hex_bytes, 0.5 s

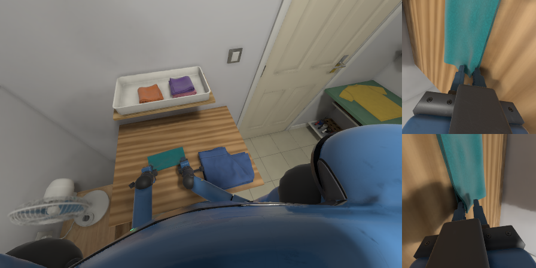R -114 836 337, -26 61 74, -20 -79 58, 22. L -312 834 274, -20 81 55, 27 59 -76, 23. Base. Camera 1629, 0 84 55, 100 0 0

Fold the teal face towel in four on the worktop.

80580471C806804801BAE7FB7FF718800800800B8C800800800
